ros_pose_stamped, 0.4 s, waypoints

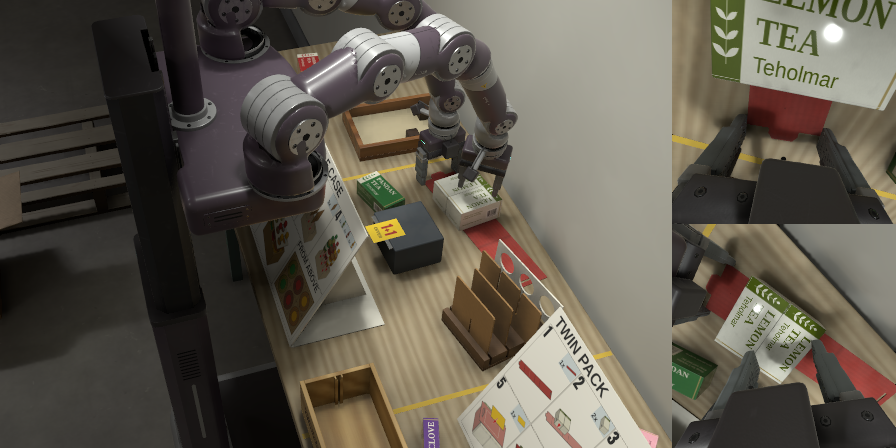R 526 15 98, 4 18 -98, 81 -59 -7, 63. L 502 165 12, 0 0 -100, -99 -15 0, 83. Base. Camera -158 -1161 1316, 21 67 -71, 95 -30 0
right_pose: {position: {x: 0.5263, y: 0.0152, z: 0.0985}, orientation: {x: -0.889, y: -0.449, z: -0.059, w: 0.070}}
right_gripper: {position: 0.0627}
left_pose: {position: {x: 0.5021, y: 0.1646, z: 0.0121}, orientation: {x: 0.757, y: -0.653, z: 0.002, w: 0.001}}
left_gripper: {position: 0.0832}
base: {forward: 0.0000, left: 0.0000, turn_left: 0.000}

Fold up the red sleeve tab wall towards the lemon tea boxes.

right_pose: {position: {x: 0.5213, y: 0.0409, z: 0.0930}, orientation: {x: -0.809, y: -0.575, z: -0.080, w: 0.096}}
left_pose: {position: {x: 0.4956, y: 0.1906, z: 0.0120}, orientation: {x: 0.762, y: -0.647, z: 0.002, w: 0.002}}
left_gripper: {position: 0.0812}
